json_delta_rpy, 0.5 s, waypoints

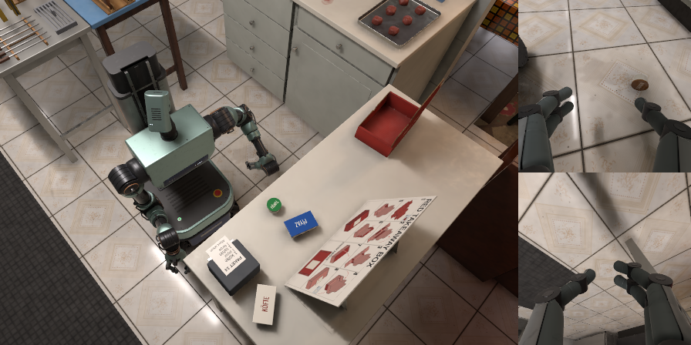R 397 -253 332, 29 -12 -95, 49 87 4, 25, tips 0 -22 146, 12 21 147, -12 21 147. L 58 444 141, -70 12 -70, 16 99 1, 89, tips 0 52 146, 12 -54 147, -12 -53 147. Base. Camera 952 -272 2024, -38 31 -87, 62 78 1

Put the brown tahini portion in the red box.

{"right": {"position": {"x": 0.1, "y": 0.0, "z": -0.4}, "rotation": {"roll": 0.1, "pitch": 0.0, "yaw": 0.0}, "grip": 0.19, "thumb": {"thumb_x": 0.0, "thumb_y": -0.2, "thumb_z": 0.1}, "index": {"index_x": 0.0, "index_y": 0.1, "index_z": -0.2}, "middle": {"middle_x": 0.0, "middle_y": 0.1, "middle_z": -0.2}}, "left": {"position": {"x": -31.2, "y": 86.4, "z": -47.6}, "rotation": {"roll": 1.3, "pitch": 8.2, "yaw": -15.1}, "grip": 0.62, "thumb": {"thumb_x": 0.0, "thumb_y": -4.1, "thumb_z": 0.1}, "index": {"index_x": 0.0, "index_y": 7.4, "index_z": 0.0}, "middle": {"middle_x": 0.0, "middle_y": 5.8, "middle_z": 0.0}}, "base": {"forward": 0.5, "left": 0.0, "turn_left": 0.0}}
